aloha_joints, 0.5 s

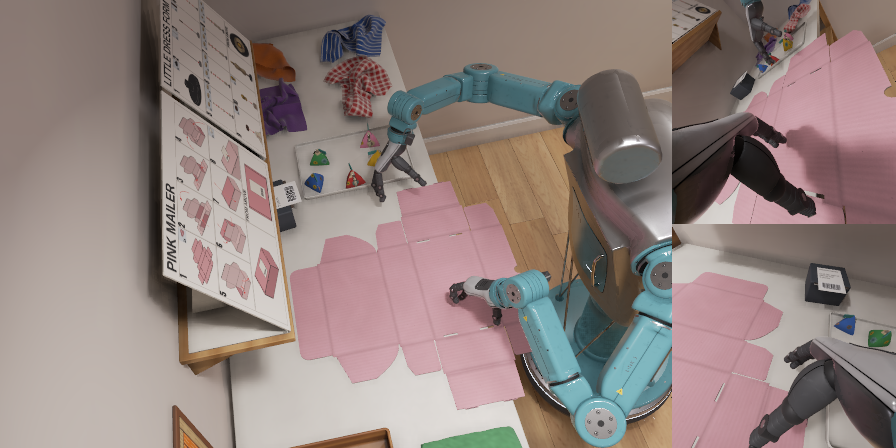R joints 73 57 -42 103 80 -87 60, 549 -261 869, -30 49 -82, 89 -16 -43, 96, tips 15 -12 123, 21 106 124, 4 106 125. L joints 66 41 -53 135 53 -85 24, 452 95 828, 6 6 -100, -63 78 1, 87, tips 15 5 125, 21 -95 127, 4 -99 125. Torso joints 157. Base. Camera 733 795 2213, 0 -59 -80, -98 16 -12
[1.156, 0.711, -0.921, 2.350, 0.929, -1.482, 0.416, 0.91, 0.015, 0.005, 0.125, 0.021, -0.095, 0.127, 0.004, -0.099, 0.125, 1.265, 0.992, -0.733, 1.790, 1.396, -1.525, 1.043, 1.00, 0.015, -0.012, 0.123, 0.021, 0.106, 0.124, 0.004, 0.106, 0.125, 0.157, 0.000, 0.000, 0.000]

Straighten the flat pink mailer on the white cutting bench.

[1.258, 0.440, -1.075, 2.216, 1.046, -1.398, 0.009, 0.92, 0.015, 0.006, 0.125, 0.021, -0.100, 0.126, 0.004, -0.099, 0.125, 1.267, 0.897, -0.654, 1.442, 1.622, -1.541, 1.103, 1.00, 0.015, -0.012, 0.123, 0.021, 0.106, 0.124, 0.004, 0.106, 0.125, 0.157, 0.000, 0.000, 0.000]
